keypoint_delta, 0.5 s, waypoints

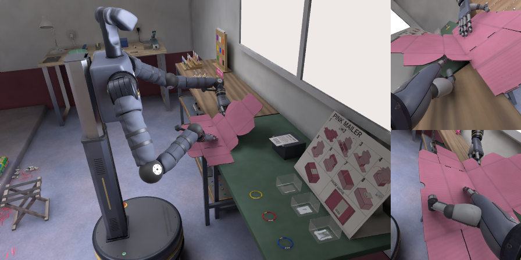R -15 842 1339, -5 99 12, 45 -9 89, 92, tips 93 42 85, 27 144 97, 4 156 99, -18 147 95, -40 124 84. L 120 821 1671, 3 98 -19, -19 19 96, 0, tips 25 -84 87, 19 -145 94, 5 -40 64, -9 -38 58, -21 -38 54. Base. Camera 1601, -3 47 88, 100 6 0

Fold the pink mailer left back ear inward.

R504510502497492500487508473t500500500i500500499m493489512r500490512l501500500 L491501562500501512504503512t501500500i508502502m500500500r500500500l500500500 B500500500
